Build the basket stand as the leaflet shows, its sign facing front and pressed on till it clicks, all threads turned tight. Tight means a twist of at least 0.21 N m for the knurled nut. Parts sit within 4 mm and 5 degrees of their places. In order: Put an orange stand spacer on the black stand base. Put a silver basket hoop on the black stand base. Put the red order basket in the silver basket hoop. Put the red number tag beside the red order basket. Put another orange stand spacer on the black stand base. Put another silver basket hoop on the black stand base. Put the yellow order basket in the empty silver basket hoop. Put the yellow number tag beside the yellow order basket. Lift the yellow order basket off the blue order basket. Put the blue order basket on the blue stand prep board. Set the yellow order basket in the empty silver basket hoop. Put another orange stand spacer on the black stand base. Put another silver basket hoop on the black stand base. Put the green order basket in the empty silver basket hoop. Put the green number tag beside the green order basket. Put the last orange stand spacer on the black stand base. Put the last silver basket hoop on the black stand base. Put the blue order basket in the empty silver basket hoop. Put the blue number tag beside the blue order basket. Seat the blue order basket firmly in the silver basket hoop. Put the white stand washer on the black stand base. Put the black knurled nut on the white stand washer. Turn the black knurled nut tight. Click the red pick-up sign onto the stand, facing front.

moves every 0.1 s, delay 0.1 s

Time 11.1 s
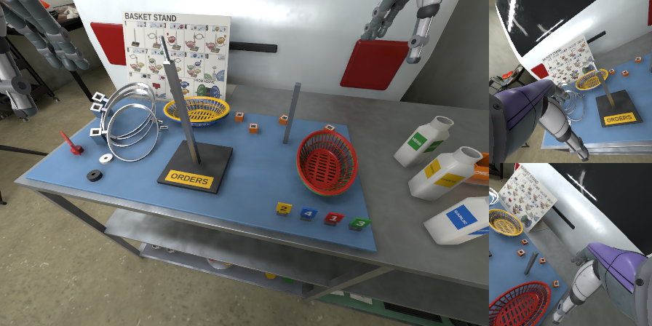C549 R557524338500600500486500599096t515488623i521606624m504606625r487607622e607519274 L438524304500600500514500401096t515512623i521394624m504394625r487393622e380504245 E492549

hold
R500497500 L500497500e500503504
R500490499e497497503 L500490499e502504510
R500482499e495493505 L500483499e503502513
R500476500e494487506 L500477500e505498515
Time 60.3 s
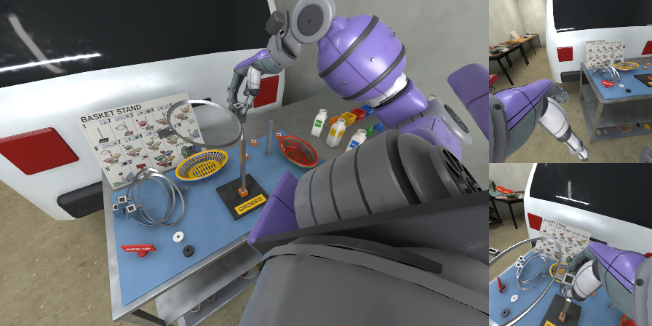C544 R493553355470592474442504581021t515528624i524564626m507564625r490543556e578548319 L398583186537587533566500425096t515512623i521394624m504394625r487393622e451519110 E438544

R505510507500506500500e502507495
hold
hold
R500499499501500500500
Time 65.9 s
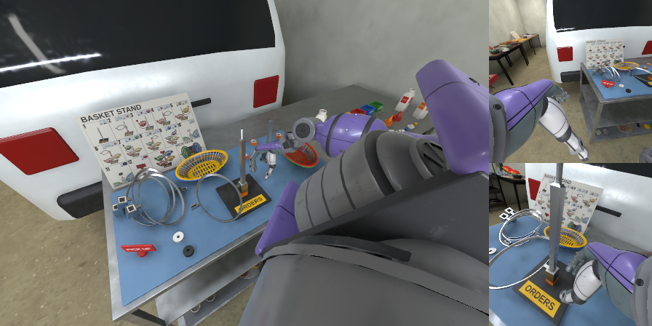C544 R511616360480594471430507571040t515519625i524574626m506575625r490541566e587552304 L398583186537587533566500425096t515512623i521394624m504394625r487393622e451519110 E438544

R529494497499481495500
R530495497500481495500
R529494496500481495500
R528494495500482495500
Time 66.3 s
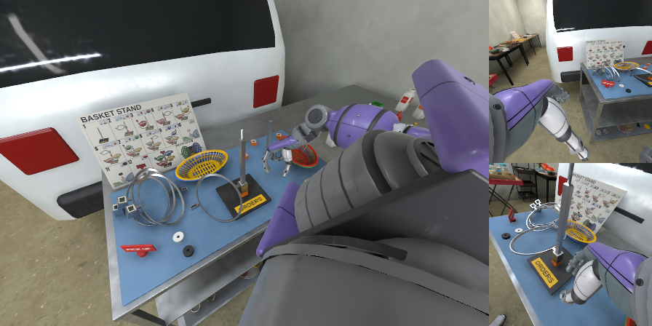C544 R524614358495594467413513548040t515519625i524574626m506575625r490541566e587551304 L398583186537587533566500425096t515512623i521394624m504394625r487393622e451519110 E438544

R524493493499484497500
R518493491498486499500
R512492486497487501500e501499499
R505491482495489503500e502502495
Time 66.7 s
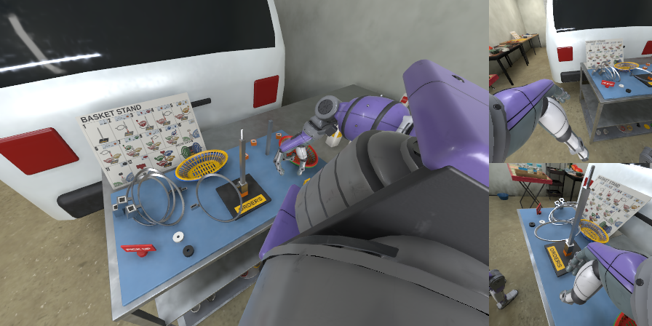C544 R535611355508594467405517525040t515519625i524574626m506575625r490541566e588548304 L398583186537587533566500425096t515512623i521394624m504394625r487393622e451519110 E438544

R497490478493492506500e502505493
R490489474492495508500
R483488470490497511500
R478487465489499513500
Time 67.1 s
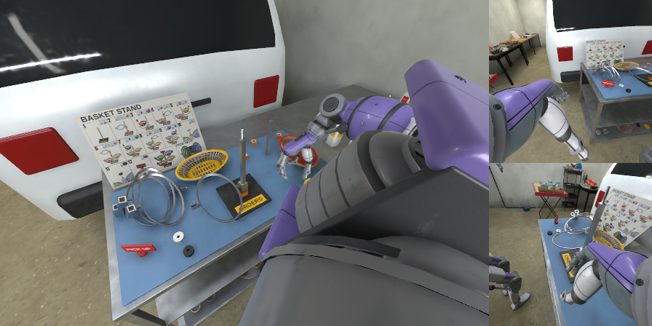C544 R535606345504591460401510511040t515519625i524574626m506575625r490541566e590549300 L399583186538587533566500425096t515512623i521394624m504394625r487393622e451519110 E438544

R474487464488500514500
R472487463487501515500e504504487
R471487463487501515500e505496490
R472488463488501515500e505495490
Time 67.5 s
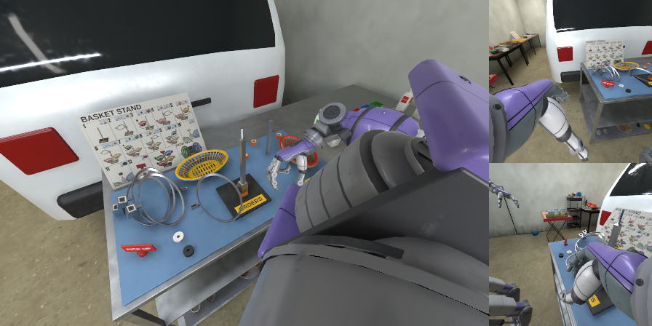C544 R523600329487582445401491510040t515519625i524574626m506575625r490541566e591552295 L398583186537587533566500425096t515512623i521394624m504394625r487393622e451519110 E438544

R478491470490501512500e503502490
R484493479493501509500e502500494
R491497489496501505500
hold
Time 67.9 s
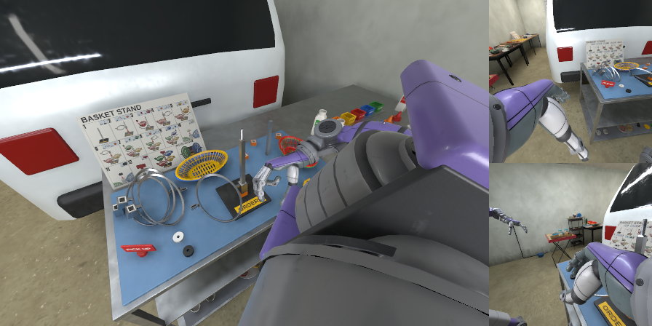C544 R513595316473571435404476513040t515519625i524574626m506575625r490541566e593551291 L398583186537587533566500425096t515512623i521394624m504394625r487393622e451519110 E438544

hold
hold
B500500499
B501499494
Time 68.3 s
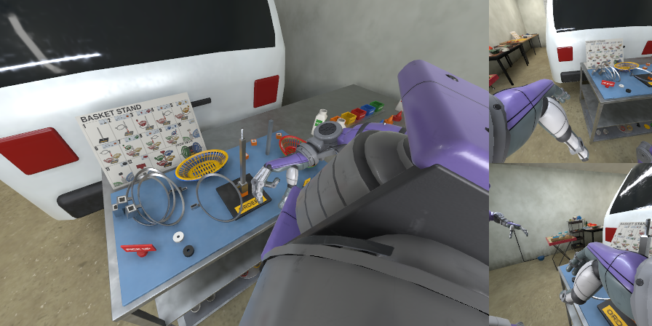C544 R512594314471568433405474515040t515519625i524574626m506575625r490541566e593551291 L398583186537587533566500425096t515512623i521394624m504394625r487393622e451519109 E438544

B502497484
R500500501 B502494473
B503492462
B504490452
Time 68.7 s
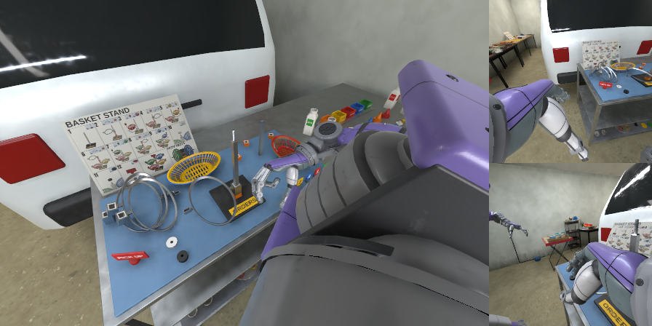C544 R512594315471569433405474515040t515519625i524574626m506575625r490541566e592551292 L398583186537587533566500425096t515512623i521394624m504394625r487393622e453519108 E438544

B505488443
B505487435
B505486430
B506485426
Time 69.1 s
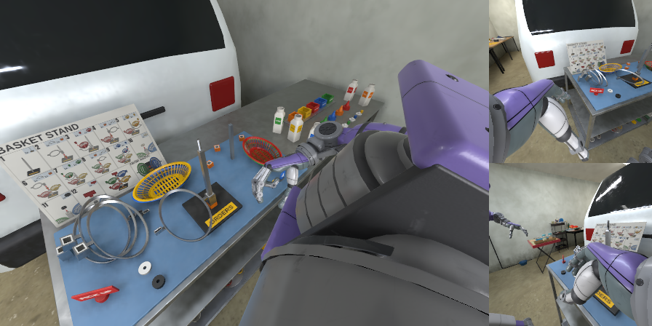C544 R512594314471568433405474515040t515519625i524574626m506575625r490541566e591551292 L398583186538587533566500425096t515512623i521394624m504394625r487393622e454519107 E438544

B506484423
B506484423
B506484423
B505485427
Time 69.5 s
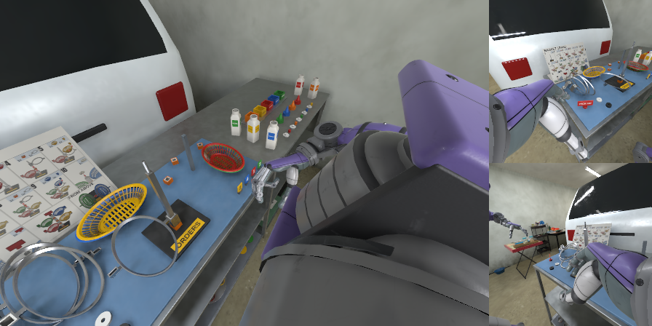C544 R512594315471568433405474515040t515519625i524574626m506575625r490541566e591551292 L398583186538587533566500424096t515512623i521394624m504394625r487393622e455519107 E438544

B505486431
B505487437
B505488443
B504490453
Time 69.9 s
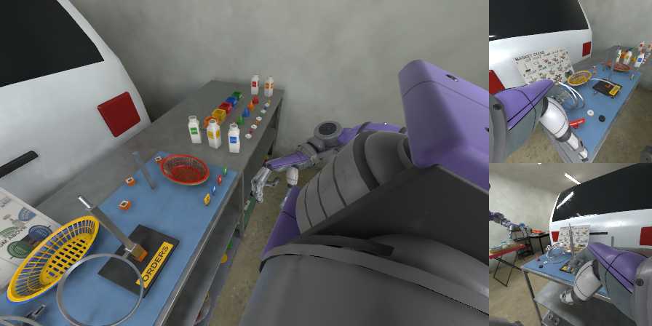C544 R512594314471568433405474515040t515519625i524574626m506575625r490541566e592551292 L398583186538587533566500425096t515512623i521394624m504394625r487393622e453519108 E438544

B503492462
B502495472
B501497484
hold
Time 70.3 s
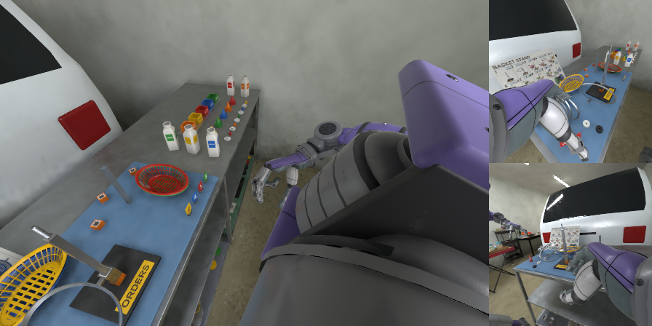C544 R512594314471568433405474515040t515519625i524574626m506575625r490541566e592551291 L398583186537587533566500425096t515512623i521394624m504394625r487393622e452519109 E438544

hold
B500500500
R500503500 L500504500
R501511500499500499500e499496505 L500512500499500499500e497505503
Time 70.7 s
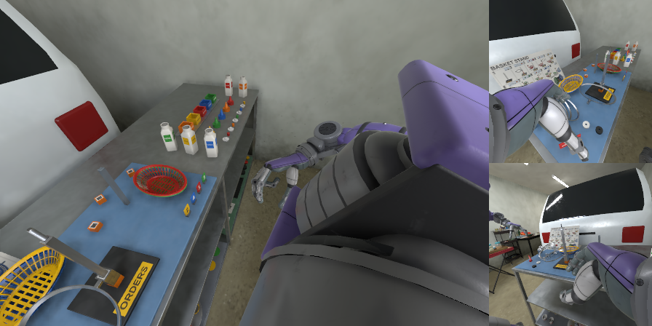C544 R512594314471568433405474515040t515519625i524574626m506575625r490541566e593551291 L398583186537587533566500425096t515512623i521394624m504394625r487393622e451519110 E438544

R501519500e497497506 L500521500e497511505
R500524500e496505505 L501525500500500499500e498517505
R500526500e495510504 L500525500e499518503
R500524499500500500500e496512503 L500524500e499518503
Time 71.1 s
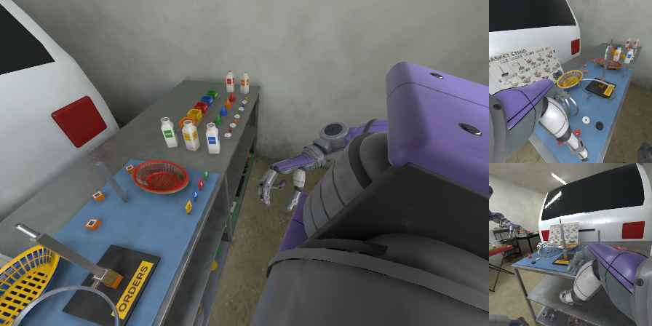C544 R516594312472568433404475515040t515519625i524574626m506575625r490541566e596542291 L403584184539586532566498425096t515512623i521394624m504394625r487393622e454514109 E438544

R499520500e497513501 L500520500e501517502
R500519500e497513501 L500518500e501517502
R500519500e497513501 L500517500e501517502
R500518500501500501500e497514501 L500517500500500501500e502518502
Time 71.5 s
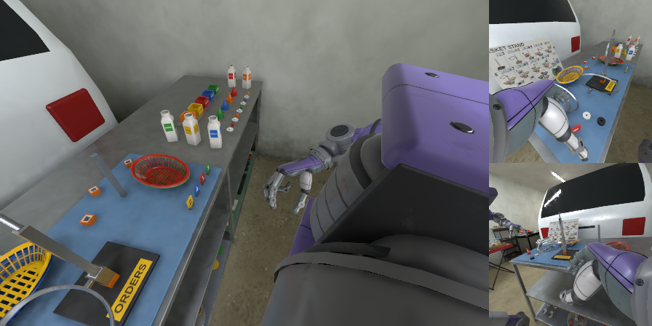C544 R520594310472568433404475515040t515519625i524574626m506575625r490541566e598537290 L406583182539586532566499425096t515512623i521394624m504394625r487393622e457512108 E438544

R499516500e498513500 L500516500e503519501
R499512500e498511500 L500511500501500501500e504517501
Re499505500 Le502509501
hold
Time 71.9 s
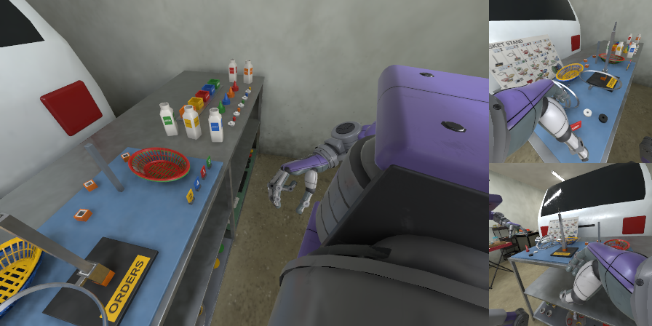C544 R521592309471569433404474515040t515519625i524574626m506575625r490541566e599535289 L408580181538587533566500425096t515512623i521394624m504394625r487393622e461511107 E438544

hold
hold
hold
E503500
E520500
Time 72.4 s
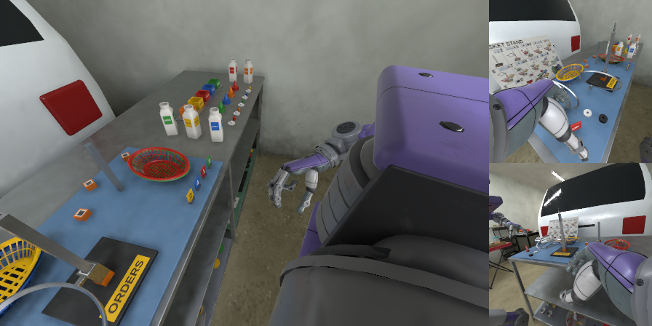C544 R522591309471569433404474515040t515519625i524574626m506575625r490541566e599534289 L408580181537587533566500425096t515512623i521394624m504394625r487393622e461511107 E438544

E549500
E583500
E612500
E629500
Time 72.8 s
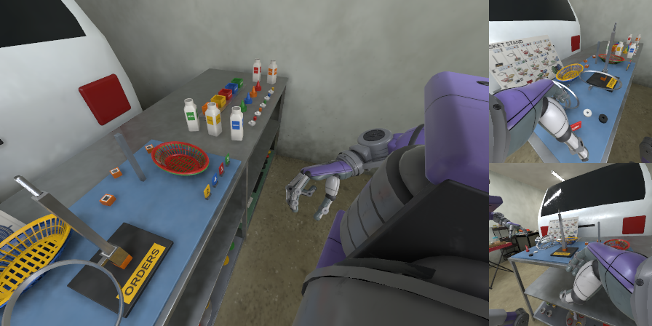C544 R535591304461569439408474530040t515519625i524574626m506575625r490541566e607534271 L402580196542587526552500415096t515512623i521394624m504394625r487393622e442511115 E448544

E629500
E614500
E584500
E548500
